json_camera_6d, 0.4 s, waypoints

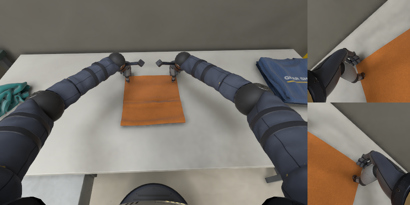R 108 -148 837, 0 59 81, -3 -81 59, 36, tips 15 21 124, 21 73 125, 4 73 125, -13 73 122, -28 75 109. L -144 -143 830, 0 59 81, 3 81 -59, 37, tips 15 -21 125, 21 -73 125, 4 -73 125, -12 -73 122, -28 -75 110. Base. Head 0 54. Camera 1408, 0 -59 -81
{"right": {"position": [0.108, -0.148, 0.837], "rotation": [-1.000, 0.021, -0.017, -0.027, -0.809, 0.587], "gripper": 0.036, "thumb": [0.015, 0.021, 0.124], "index": [0.021, 0.073, 0.125], "middle": [0.004, 0.073, 0.125], "ring": [-0.013, 0.073, 0.122], "little": [-0.028, 0.075, 0.109]}, "left": {"position": [-0.144, -0.143, 0.830], "rotation": [0.999, -0.028, 0.019, 0.034, 0.809, -0.586], "gripper": 0.037, "thumb": [0.015, -0.021, 0.125], "index": [0.021, -0.073, 0.125], "middle": [0.004, -0.073, 0.125], "ring": [-0.012, -0.073, 0.122], "little": [-0.028, -0.075, 0.110]}, "base": [0.000, 0.000, 0.000], "head": [0.000, 0.942]}

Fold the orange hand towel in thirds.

{"right": {"position": [0.108, -0.145, 0.842], "rotation": [-1.000, 0.021, -0.017, -0.027, -0.809, 0.587], "gripper": 0.035, "thumb": [0.015, 0.024, 0.124], "index": [0.021, 0.073, 0.125], "middle": [0.004, 0.073, 0.126], "ring": [-0.013, 0.068, 0.122], "little": [-0.028, 0.071, 0.109]}, "left": {"position": [-0.144, -0.142, 0.832], "rotation": [0.999, -0.028, 0.018, 0.033, 0.809, -0.586], "gripper": 0.037, "thumb": [0.015, -0.020, 0.124], "index": [0.021, -0.073, 0.125], "middle": [0.004, -0.073, 0.125], "ring": [-0.013, -0.073, 0.121], "little": [-0.027, -0.075, 0.110]}, "base": [0.000, 0.000, 0.000], "head": [0.000, 0.940]}
